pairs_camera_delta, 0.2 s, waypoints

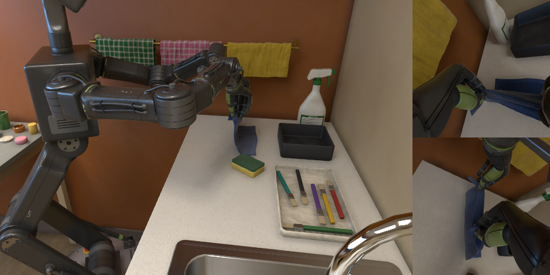R 101 -84 1113, -1 89 46, 49 -40 77, 0, tips 18 45 122, 21 60 127, 4 54 126, -12 48 122, -27 49 109. L 132 -145 1243, -1 89 46, -87 22 -45, 0, tips 15 -44 122, 17 -59 125, 3 -57 124, -13 -54 122, -28 -56 109. Base. Camera 1483, 0 -89 -46

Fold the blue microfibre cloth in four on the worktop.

R: position x=-3 y=-7 z=-6 rotation rx=-0.7 ry=+0.2 rz=+0.5 thumb thumb_x=+3 thumb_y=+31 thumb_z=-18 index index_x=-2 index_y=-27 index_z=-12 middle middle_x=+1 middle_y=-11 middle_z=-6 ring ring_x=+0 ring_y=+1 ring_z=+0 little little_x=-1 little_y=+1 little_z=+0 | L: position x=-6 y=-12 z=-10 rotation rx=+0.5 ry=-0.8 rz=-1.6 thumb thumb_x=+5 thumb_y=-31 thumb_z=-17 index index_x=+2 index_y=+20 index_z=-8 middle middle_x=+1 middle_y=+8 middle_z=-4 ring ring_x=+0 ring_y=-2 ring_z=+0 little little_x=+0 little_y=-1 little_z=+0 | base forward=+0 left=+0 turn_left=+0.0
